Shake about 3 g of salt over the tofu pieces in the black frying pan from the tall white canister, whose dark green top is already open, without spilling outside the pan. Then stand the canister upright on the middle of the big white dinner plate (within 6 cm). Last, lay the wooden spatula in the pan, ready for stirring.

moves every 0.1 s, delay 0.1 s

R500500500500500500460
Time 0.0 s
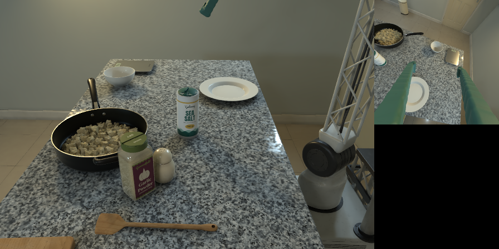C531 R515564601444583510491483598190e646508489

R498503494498498500460
R495507484494496499460
R492513471491494496500
R490518460490492493460
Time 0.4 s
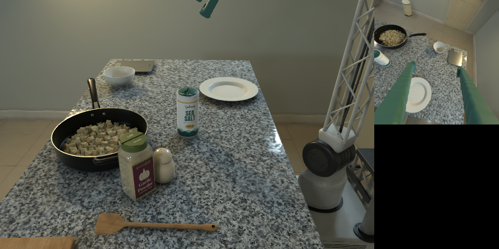C531 R514566596445584504488488599186e645508490

R490521454491492491460
R491522451493494490460
R493523451496496491465
R494524452499498492500
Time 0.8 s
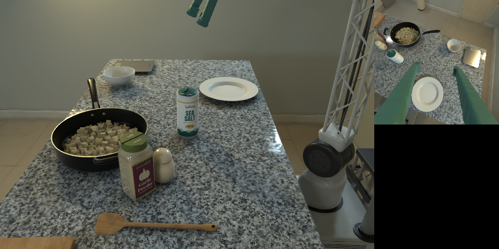C531 R510575576457590491479500598152e641508495

R496522452500499495500
R497522452501500497500
R501522451501500500500
R502522450501500503500
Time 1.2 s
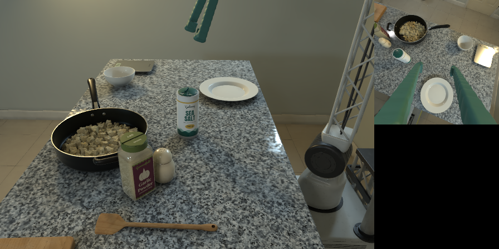C531 R508585556465593493478499598130e647508491

R506522451500500505500
R507522451499499507500
R509522451497499509500
R511522451496498510500
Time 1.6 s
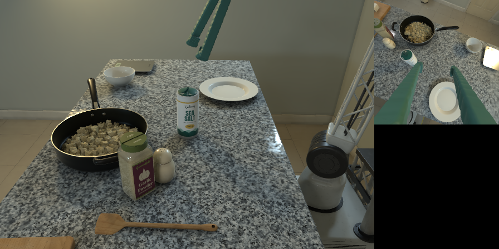C531 R510595535458591495478496598130e666511483

R513523452495497511500
R513524453495497512500
R513524453494497512500
R511526454494497512500
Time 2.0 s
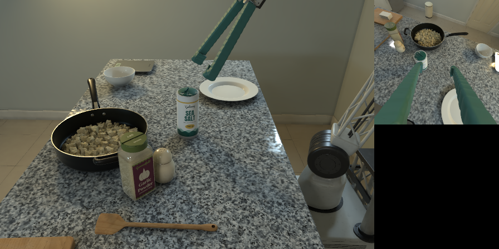C531 R515605514444582489476497597130e689516475

R507527456494498511500
R503528460496499507500
R500526467497499503500
R499520475
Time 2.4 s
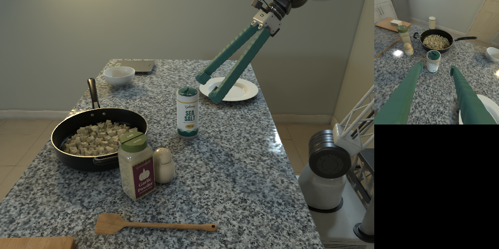C531 R517618494434573484475499597130e710524477

R499513485
R499506494
hold
R500500500500499500500
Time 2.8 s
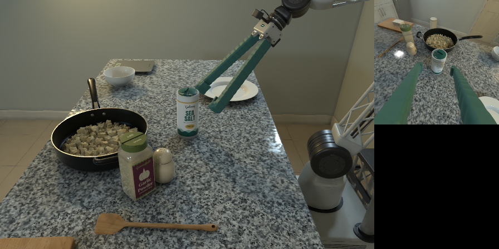C531 R517622490434573483474500597130e710524481

hold
R496504500
R489511499
R484518498
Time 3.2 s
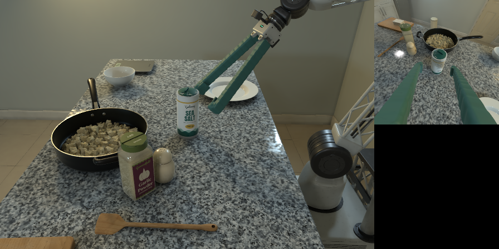C531 R516623490434573482474500596130e709523480

R482521497
R481523497500500500486
R480523497
R480523497500500500473
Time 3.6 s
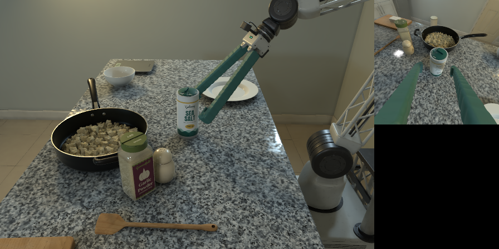C531 R508632489435574482474500596130e700519485

R481522497
R485518498500500501470
R489512498
R494507499
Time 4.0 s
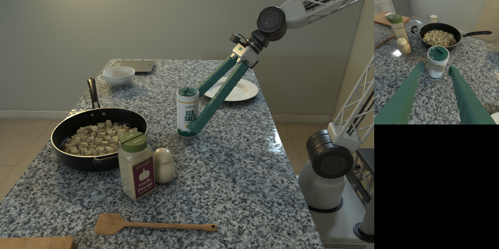C531 R500641488434573483474499596108e688515489

hold
hold
hold
R500500500499500500462
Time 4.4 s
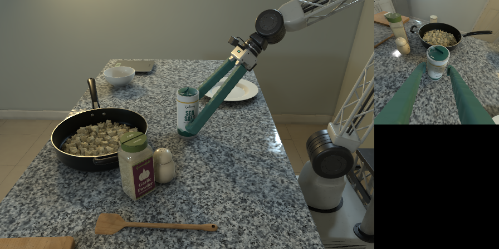C531 R499642488434573482474499596099e686514490

hold
hold
hold
hold
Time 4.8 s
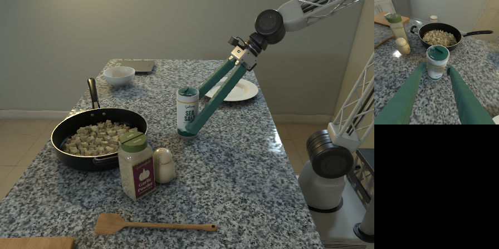C531 R499642488434573482474500596096e686514490

hold
hold
hold
R500499500
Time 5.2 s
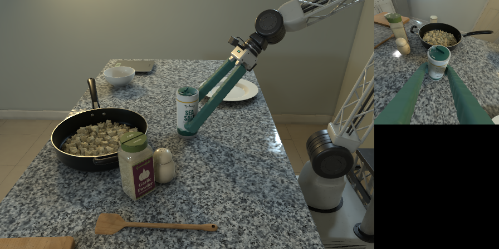C531 R499642488434573482474500596076e686514490

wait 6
R500498500
hold
hold
hold
R500487500
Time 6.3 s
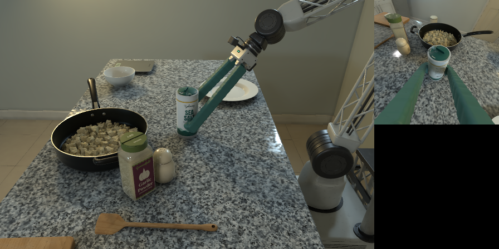C531 R499642488434573482474500596075e686514490

R500474500
R496464501502497501500
R490458501503494502500
R483462502504490504500
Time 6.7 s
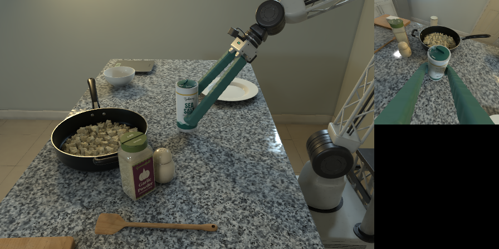C531 R499633488434573482472499596075e688515489

R478471502506487506500
R475478502506486507500
R477480503506487506500
R482484502505490505500
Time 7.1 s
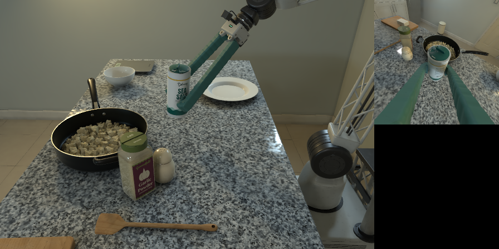C531 R489619489434571474453488588075e678513487

R487489501504493504500
R494493501
R498497501
R500498500500500501500
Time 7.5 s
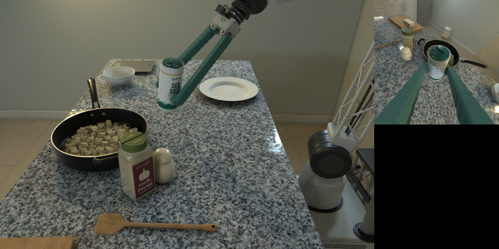C531 R484616489434569472446482582075e675512487

hold
hold
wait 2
R501499501
R501500501
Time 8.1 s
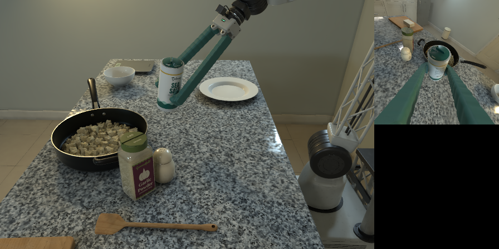C531 R484615489433569472446482582075e675512487

hold
hold
hold
R494498500502498501500
R487498500503495504500
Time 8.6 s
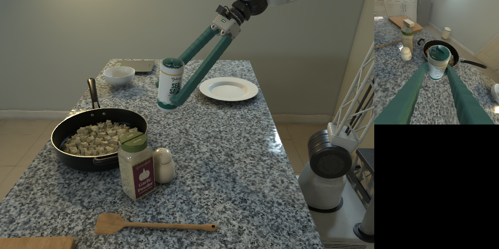C531 R484616490433569472446482582075e675512487

R479499500505492506500
R474499500507491509500
R469498499509490510500
R467497498510489511500
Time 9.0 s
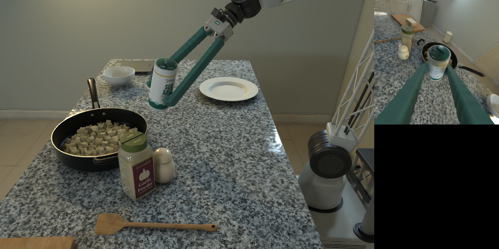C531 R475616490431565470440471575075e668511489

R466496498510489511500
R466495498510490512500
R466494498510490512500
R466494498510490512500
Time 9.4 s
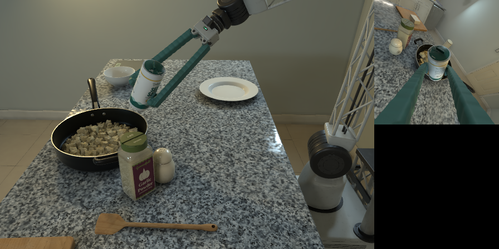C531 R461615489426559468436451559075e656509492

R466493497510490512500
R467492496511491512500
R467492495511491512500
R467491495511491512500
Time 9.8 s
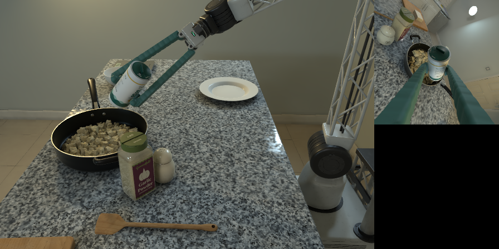C531 R446613487422551465438433540075e644508496

R467492495511492512500
R469492495511492513500
R469495496512492513500
R468497497512492512500
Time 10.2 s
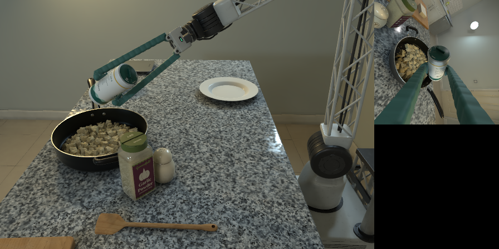C531 R432610485418543463447417520075e631508498

R468501496512492512500
R469505497512493512500
R471509499512493511500
R473511499513493511500
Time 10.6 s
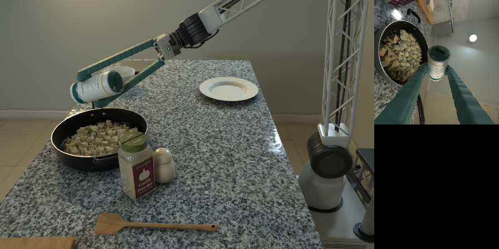C531 R418611484416536460462408498075e616510502

R476509499513493511500
R481505497513494511500
R487500496514494510500
R491495494514495510500
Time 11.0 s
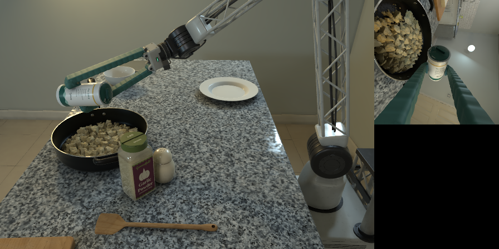C531 R407615483414530458478405477075e603512505

R495491494514495511500
R497490493514495511500
R498490492514495510500
R499490492514495510500
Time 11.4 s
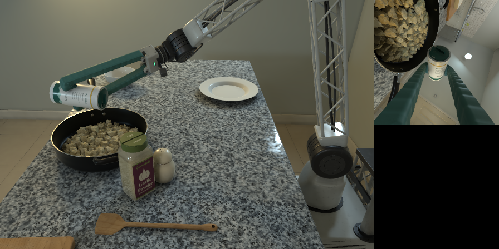C531 R404612481413526457495410456075e600513505

R499490492514496511500
R500490491514496511500
R501491490514496510500
R502491490514496510500
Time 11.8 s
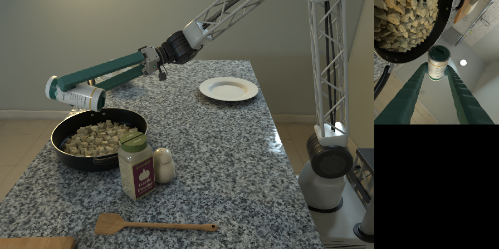C531 R403609477412521457512423438075e600513504

R501493491513496509500
R502495491511497508500
R506505487506498505500
R508512482
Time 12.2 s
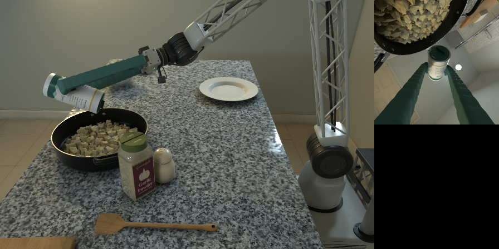C531 R404606473412518456525438425075e600513503

R502505479
R493492479
R485482481
R480482485
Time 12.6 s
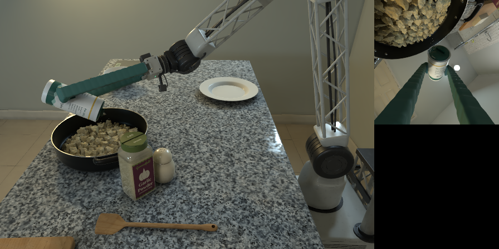C531 R404608465412517456526440424075e600513501

R485500489
R490519492500500501500
R486513496
R478496499
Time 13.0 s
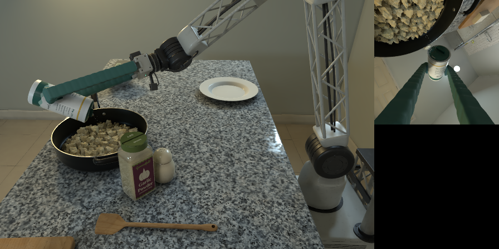C531 R397608459412517456526440424075e595514499

R474483504
R475482509
R486499514
R496518517
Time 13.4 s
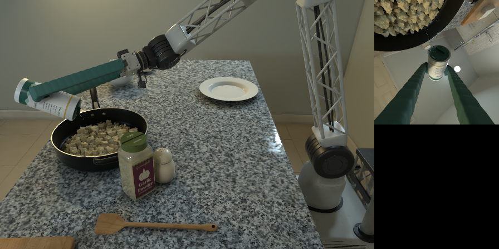C531 R387604461412519455526440424075e588516500

R497513519
R493496519
R493483520
R497482520
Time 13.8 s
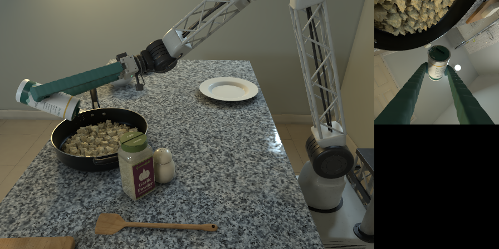C531 R385608468412517455527440425075e583518503

R510500520
R521517517
R521512514
R516497510
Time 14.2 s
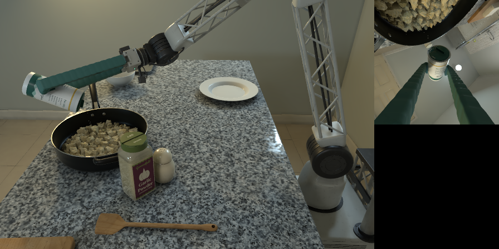C531 R388608477412517456526440424075e586517506

R516489505
R516491503500501499500
R510495503496502497500
R501499503492502494500
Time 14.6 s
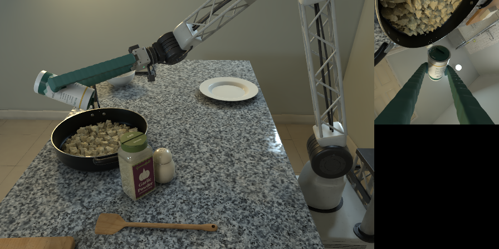C531 R395606480412517456526440424075e592515506

R496501505489502491500
R497501506487503490500
R498501506487504490500
R498502505487504490500
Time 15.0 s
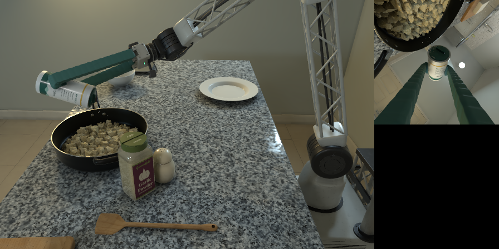C531 R395607481413521456515427434075e593515506

R499503505487504490500
R499503504487505490500
R500503504487505490500
R501503503487505490500
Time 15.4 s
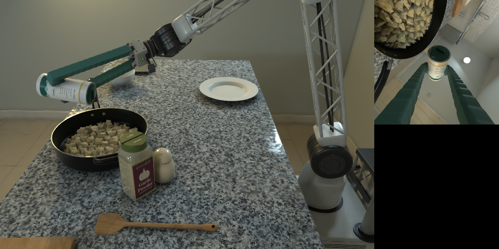C531 R394608484413526457499414449075e593515506

R501504503487505490500
R502504503487505490500
R503504502487505490500
R503503502487505490500
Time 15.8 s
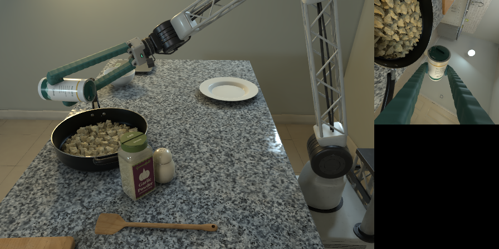C531 R394611485415531458482407468075e594514506

R503503501488506490500
R504503501489505491500
R504502500492504493500
R502501500494503495500
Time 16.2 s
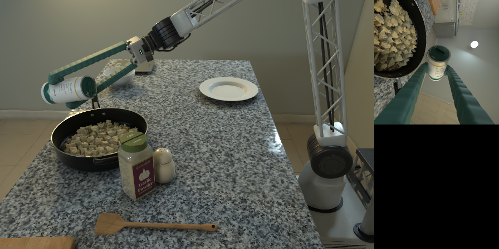C531 R395613485416536459467407487075e595514506

hold
R501499500
hold
hold
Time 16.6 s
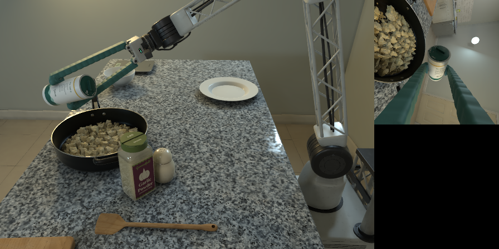C531 R396613485417537459462408493075e596514506

R502498501499501500500
R506497504497503499500
R512496508495505498500
R519494513492508497500
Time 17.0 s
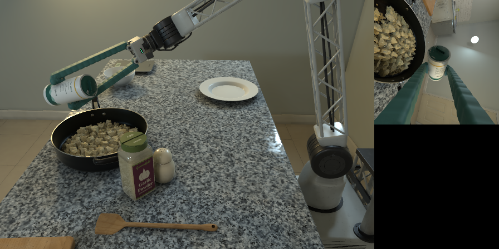C531 R397613486416537460462408495075e597514505

R524494518490511496500
R528494520489512496500
R531495522488513495500
R532496523488513495500
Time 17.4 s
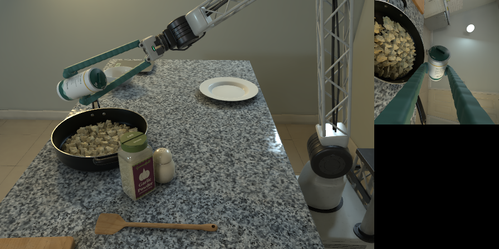C531 R407611493412535467459410514075e609511503

R533497524488514495500
R533499524488514495500
R535499525488514496500
R535500525488514496500
